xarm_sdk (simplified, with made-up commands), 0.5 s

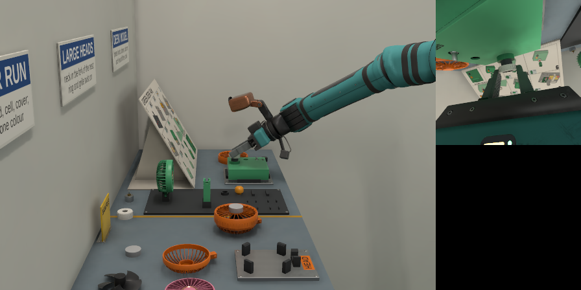R 822 -235 80, 79 23 -57, -28 96 0, 32. Base. Camera 77 1109 509, 50 -83 -26, -86 -52 1
arm.set_servo_cartesian([822.3, -235.0, 80.1, -179.7, 55.6, -163.3])
arm.set_gripper_position(249)
base.move(0.0, 0.0, 0.0)

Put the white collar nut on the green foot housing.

arm.set_servo_cartesian([822.9, -234.7, 77.8, -179.7, 55.5, -163.3])
arm.set_gripper_position(218)
base.move(-0.1, 0.1, 0.0)
